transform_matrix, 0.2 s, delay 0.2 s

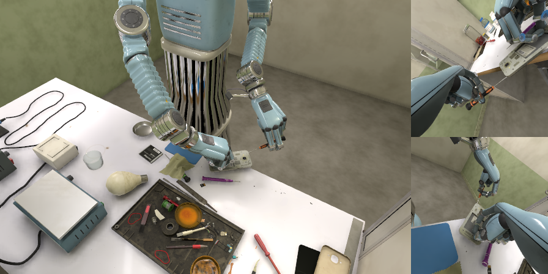R 308 267 21, 7 -9 -99, -62 78 -11, 0, tips 17 76 125, 26 89 127, 6 87 125, -10 65 57, -22 62 51. L 139 386 36, -17 19 -97, -66 -75 -3, 6, tips 15 -79 126, 25 -101 127, 6 -101 127, -10 -64 58, -22 -62 51. Camera 772 489 679, -60 -34 -72, -51 86 2
right matrix: -0.785 -0.616 0.072 0.308 -0.620 0.780 -0.087 0.267 -0.003 -0.113 -0.994 0.021; gripper: 0.000; thumb: 0.017 0.076 0.125; index: 0.026 0.089 0.127; middle: 0.006 0.087 0.125; ring: -0.010 0.065 0.057; little: -0.022 0.062 0.051
left matrix: 0.731 -0.660 -0.173 0.139 -0.632 -0.750 0.193 0.386 -0.257 -0.032 -0.966 0.036; gripper: 0.006; thumb: 0.015 -0.079 0.126; index: 0.025 -0.101 0.127; middle: 0.006 -0.101 0.127; ring: -0.010 -0.064 0.058; little: -0.022 -0.062 0.051

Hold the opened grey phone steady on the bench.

right matrix: -0.783 -0.618 0.068 0.307 -0.622 0.780 -0.070 0.266 -0.010 -0.097 -0.995 0.009; thumb: 0.017 0.082 0.122; index: 0.024 0.085 0.125; middle: 0.006 0.085 0.125; ring: -0.009 0.065 0.058; little: -0.022 0.063 0.051
left matrix: 0.692 -0.671 -0.266 0.148 -0.616 -0.741 0.267 0.383 -0.377 -0.021 -0.926 0.046; gripper: 0.000; thumb: 0.017 -0.094 0.120; index: 0.023 -0.089 0.123; middle: 0.006 -0.091 0.124; ring: -0.011 -0.065 0.058; little: -0.021 -0.062 0.050
